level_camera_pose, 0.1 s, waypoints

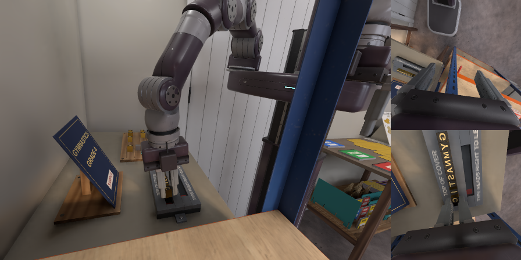R -37 266 354, 12 99 5, 93 -13 33, 17. L 262 55 321, 0 100 0, 60 0 -80, 94. Base. Camera 1166, 3 30 95, 99 -11 0
R491566339512599505593487533017 L566514330500600500560500420094 B500500500

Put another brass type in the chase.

R491568339504600502594496533010 L565514330500600500560500420094
